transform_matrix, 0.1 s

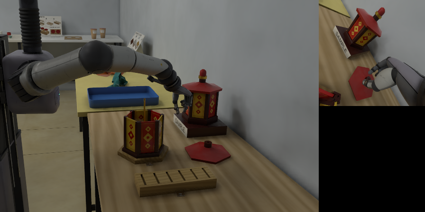R 591 -52 169, 3 2 -100, 91 42 3, 9, tips 12 24 105, 12 55 105, 6 36 62, -8 34 55. Base. Camera 343 -1185 564, 13 94 -31, 99 -13 4
matrix: -0.423 0.906 0.028 0.591 0.906 0.422 0.020 -0.052 0.007 0.034 -0.999 0.169; gripper: 0.009; thumb: 0.012 0.024 0.105; index: 0.012 0.055 0.105; middle: 0.006 0.036 0.062; ring: -0.008 0.034 0.055
base: 0.000 0.000 0.000

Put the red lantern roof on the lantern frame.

matrix: -0.318 0.948 0.014 0.661 0.948 0.318 0.006 -0.074 0.002 0.015 -1.000 0.128; thumb: 0.013 0.023 0.104; index: 0.013 0.054 0.105
